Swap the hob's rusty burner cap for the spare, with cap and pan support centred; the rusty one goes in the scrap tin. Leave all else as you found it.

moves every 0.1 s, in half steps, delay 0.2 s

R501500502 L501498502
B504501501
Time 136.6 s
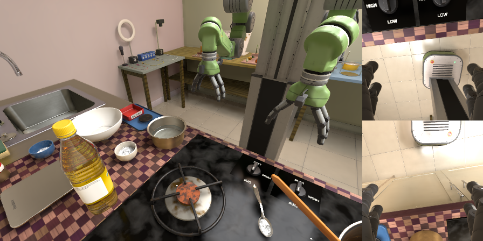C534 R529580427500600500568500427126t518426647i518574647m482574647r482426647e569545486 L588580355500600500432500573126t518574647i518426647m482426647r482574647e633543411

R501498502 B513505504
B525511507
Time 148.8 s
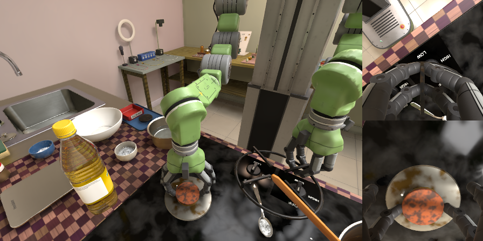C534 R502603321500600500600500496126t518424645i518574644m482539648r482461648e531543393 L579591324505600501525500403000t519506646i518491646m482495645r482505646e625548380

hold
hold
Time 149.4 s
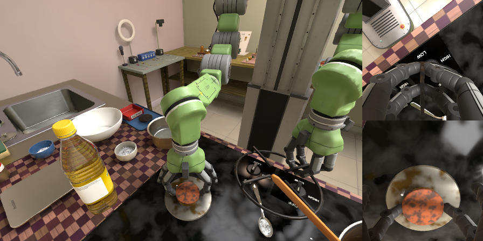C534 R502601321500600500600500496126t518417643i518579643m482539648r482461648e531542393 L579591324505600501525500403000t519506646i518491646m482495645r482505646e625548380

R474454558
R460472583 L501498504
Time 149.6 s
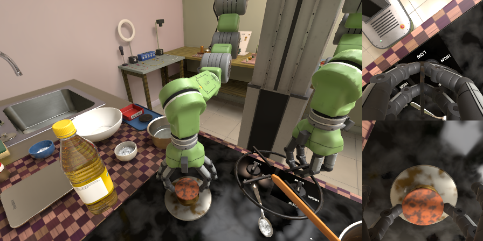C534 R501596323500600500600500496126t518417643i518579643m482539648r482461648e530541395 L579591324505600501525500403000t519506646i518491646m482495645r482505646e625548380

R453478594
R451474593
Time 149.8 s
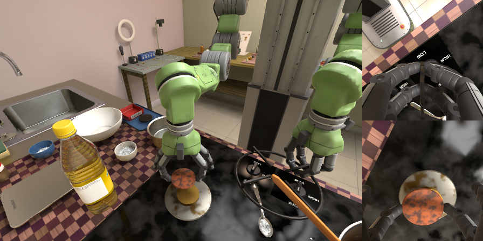C534 R497592330500600500600500496126t518417643i518579643m482539648r482461648e530542401 L579591324504600501525500403000t519506646i518491646m482495645r482505646e625548380

R452470592
R454470591
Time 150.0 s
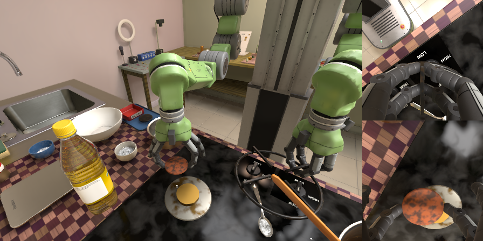C534 R492589340500600499600500496126t518417643i518579643m482539648r482461648e529542408 L579591324504600501525500403000t519506646i518491646m482495645r482505646e625548380

R455474592
R456478594
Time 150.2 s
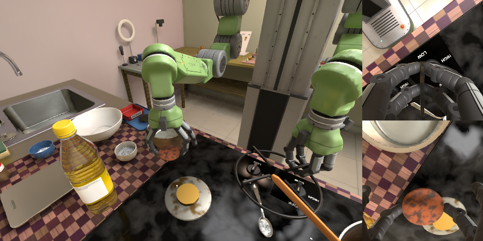C534 R486586350500600499600500496126t518417643i518579643m482539648r482461648e529542414 L579591324505600501525500403000t519506646i518491646m482495645r482505646e625548380

R457482596
R456484597
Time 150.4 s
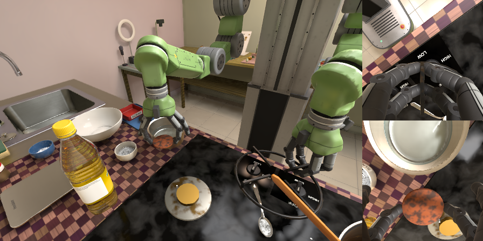C534 R481583360500600499600500496126t518417643i518579643m482539648r482461648e529541419 L579591324505600501525500403000t519506646i518491646m482495645r482505646e625548380

R456488597
R455494595
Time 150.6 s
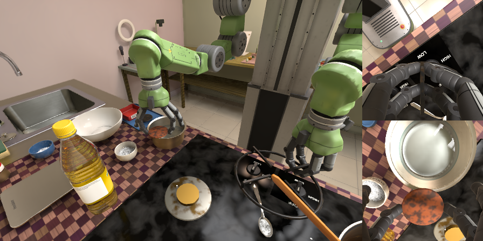C534 R477581370500600499600500496126t518417643i518579643m482539648r482461648e529540424 L579591324505600501525500403000t519506646i518491646m482495645r482505646e625548380

R451500593
R448504593501498502500
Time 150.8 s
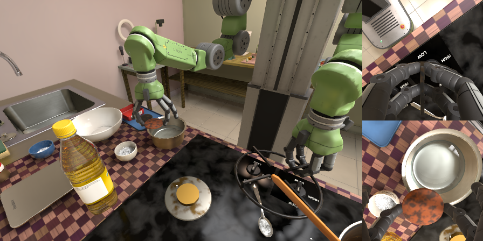C534 R471580381500600499600500496126t518417643i518579643m482539648r482461648e529539428 L579591324505600501525500403000t519506646i518491646m482495645r482505646e625548380

R445508590
R444512588
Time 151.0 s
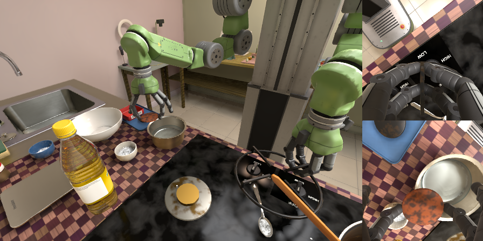C534 R466581391500600499600500496126t518417643i518579643m482539648r482461648e528539432 L579591324505600501525500403000t519506646i518491646m482495645r482505646e625548380

R443516587
R443518584
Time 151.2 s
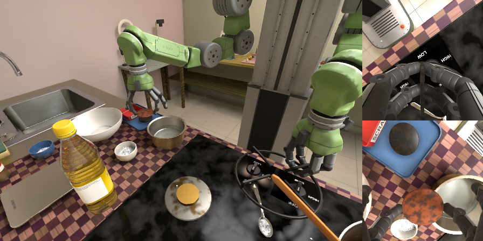C534 R459582400500600499600500497126t518417643i518579643m482539648r482461648e526539434 L579591324505600501525500403000t519506646i518491646m482495645r482505646e625548380

R443520584
R442520582
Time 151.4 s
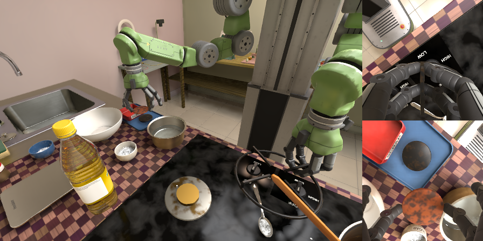C534 R453584410500600499600500497126t518417643i518579643m482539648r482461648e522540436 L579591324505600501525500403000t519506646i518491646m482495645r482505646e625548380

R439520582
R441522581
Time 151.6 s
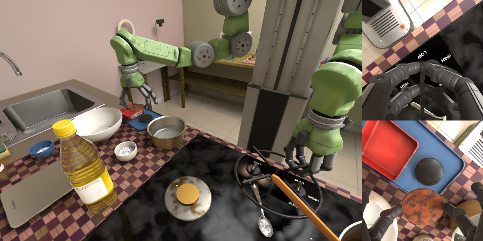C534 R446587419500600500600500497126t518417643i518579644m482539648r482461648e518540438 L579591324505600501525500403000t519506646i518491646m482495645r482505646e625548380

R448522573
R455518562
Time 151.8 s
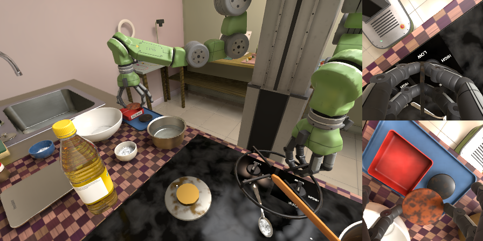C534 R439589428501600500600499497126t518417643i518579644m482539648r482461648e513540441 L579591324505600501525500403000t519506646i518491646m482495645r482505646e625548380

R468512544501500502500
R482506526
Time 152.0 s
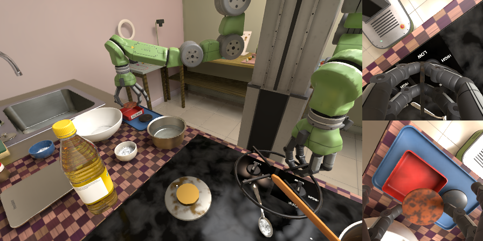C534 R433592436501600500600499497126t518417643i518579644m482539648r482461648e508540443 L579591324505600501525500403000t519506646i518491646m482495645r482505646e625548380

R491500512
hold
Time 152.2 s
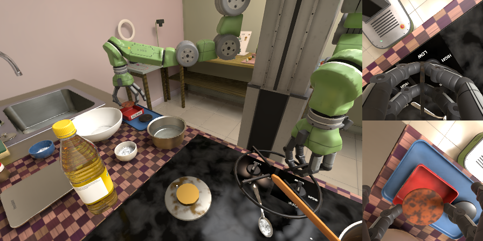C534 R430593440501600500600499497126t518417643i518579644m482539648r482461648e506539444 L579591324505600501525500403000t519506646i518491646m482495645r482505646e625548380

R504498499
hold
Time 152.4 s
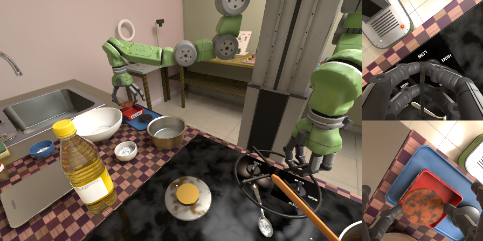C534 R429593441500600500600500497126t518417643i518579644m482539648r482461648e505539444 L579591324505600501525500403000t519506646i518491646m482495645r482505646e625548380

hold
hold
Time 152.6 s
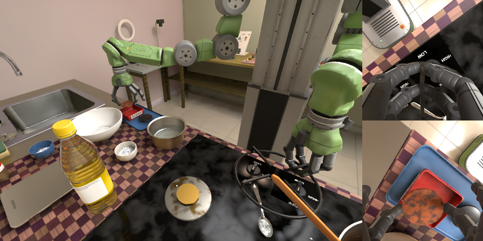C534 R429593441500600500600500497126t518417643i518579644m482539648r482461648e506540444 L579591324505600501525500403000t519506646i518491646m482495645r482505646e625548380

R504496499
R505496496
hold
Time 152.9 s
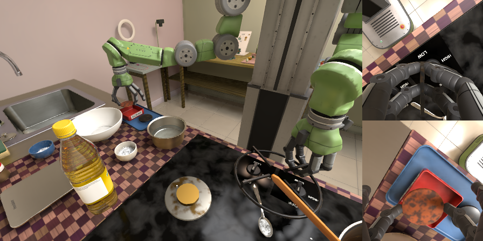C534 R429593441500600500600500497126t518417643i518579644m482539648r482461648e506540444 L579591324505600501525500403000t519506646i518491646m482495645r482505646e625548380

hold
hold
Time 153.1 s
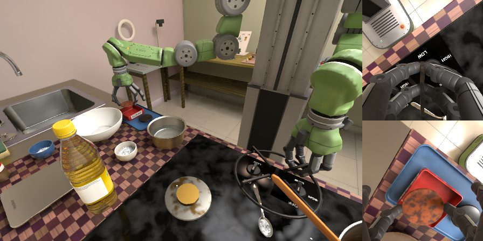C534 R429593440500600500600500497126t518417643i518579644m482539648r482461648e506540444 L579591324505600501525500403000t519506646i518491646m482495645r482505646e625548380

R504500499500496500500
R508502497500492500500
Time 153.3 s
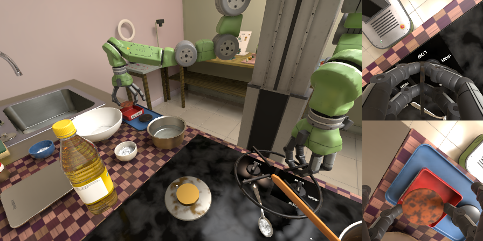C534 R429593440500600500600500497126t518417643i518579644m482539648r482461648e506540444 L579591324505600501525500403000t519506646i518491646m482495645r482505646e625548380

R509506496500490500500
R510510493498490501500
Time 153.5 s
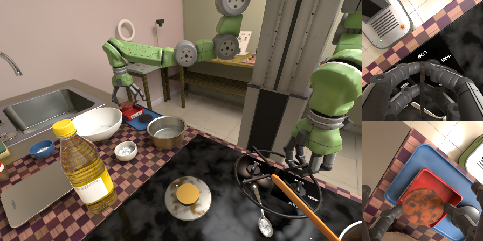C534 R430594440500600500600500500126t518417643i518579644m482539648r482461648e506540444 L579591324505600501525500403000t519506646i518491646m482495645r482505646e625548380

R510514493498490501500
R509518496500492500500
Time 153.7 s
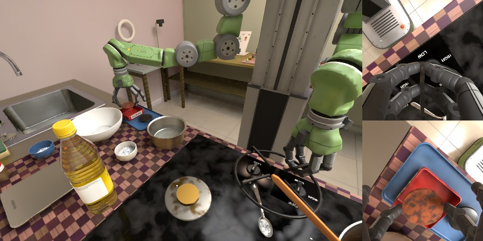C534 R430595439500600500600500504126t518417643i518579644m482539648r482461648e507541444 L579591324505600501525500403000t519506646i518491646m482495645r482505646e625548380

R506520498500494500500
R506522498
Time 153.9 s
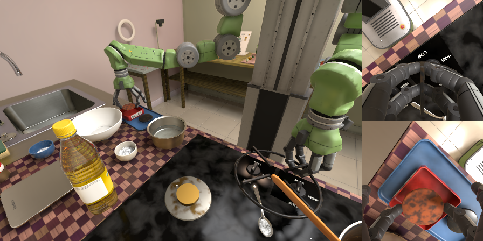C534 R431598439500600500600500507126t518417643i518579644m482539648r482461648e508542443 L579591324505600501525500403000t519506646i518491646m482495645r482505646e625548380

R504520499
R503518500
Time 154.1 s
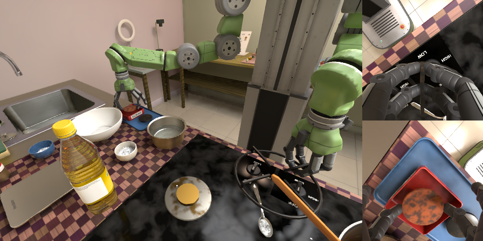C534 R431600438500600500600500509126t518417643i518579644m482539648r482461648e508543443 L579591324505600501525500403000t519506646i518491646m482495645r482505646e625548380

R503512500
R503506500
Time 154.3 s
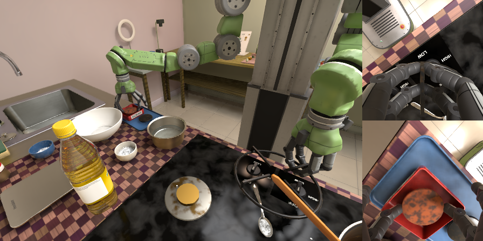C534 R431603438500600500600500508126t518417643i518579644m482539648r482461648e508544443 L579591324505600501525500403000t519506646i518491646m482495645r482505646e625548380

R503502500
hold
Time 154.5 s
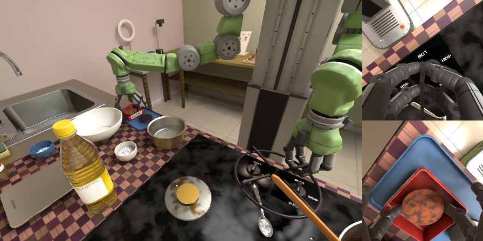C534 R432604438500600500600500508126t518417643i518579644m482539648r482461648e509545443 L579591324505600501525500403000t519506646i518491646m482495645r482505646e625548380

hold
Rt500495497i500505498m500508500r500492500
Rm500514499r500486499
